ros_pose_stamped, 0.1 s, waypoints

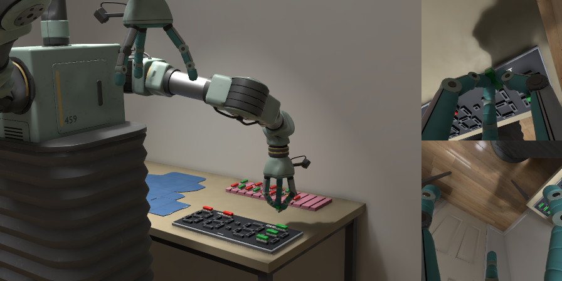R 382 -65 507, 0 0 -100, 0 100 0, 142, tips 0 -82 147, 71 41 147, -71 41 147. L 359 495 73, 1 0 -100, 100 -9 1, 5, tips 0 14 145, 4 -8 142, -6 -8 143. Base. Camera 1074 -831 590, -57 79 -21, 81 58 -3
right_pose: {position: {x: 0.3820, y: -0.0650, z: 0.5068}, orientation: {x: 0.000, y: -1.000, z: 0.001, w: 0.001}}
right_gripper: {position: 0.1421}
right_thumb: {thumb_x: 0.0000, thumb_y: -0.0818, thumb_z: 0.1467}
right_index: {index_x: 0.0707, index_y: 0.0408, index_z: 0.1467}
right_middle: {middle_x: -0.0707, middle_y: 0.0408, middle_z: 0.1467}
left_pose: {position: {x: 0.3586, y: 0.4950, z: 0.0734}, orientation: {x: 0.738, y: 0.674, z: 0.005, w: 0.002}}
left_gripper: {position: 0.0052}
left_thumb: {thumb_x: 0.0000, thumb_y: 0.0136, thumb_z: 0.1454}
left_index: {index_x: 0.0040, index_y: -0.0079, index_z: 0.1422}
left_middle: {middle_x: -0.0055, middle_y: -0.0076, middle_z: 0.1428}
base: {forward: 0.0000, left: 0.0000, turn_left: 0.000}

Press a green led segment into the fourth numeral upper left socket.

right_pose: {position: {x: 0.3832, y: -0.0667, z: 0.5068}, orientation: {x: 0.000, y: -1.000, z: 0.000, w: 0.001}}
left_pose: {position: {x: 0.3664, y: 0.4159, z: 0.0692}, orientation: {x: 0.736, y: 0.677, z: 0.002, w: 0.001}}
left_gripper: {position: 0.0414}
left_thumb: {thumb_x: 0.0000, thumb_y: -0.0231, thumb_z: 0.1166}
left_index: {index_x: -0.0279, index_y: 0.0163, index_z: 0.1042}
left_middle: {middle_x: 0.0281, middle_y: 0.0165, middle_z: 0.1029}
base: {forward: 0.0002, left: -0.0001, turn_left: 0.000}
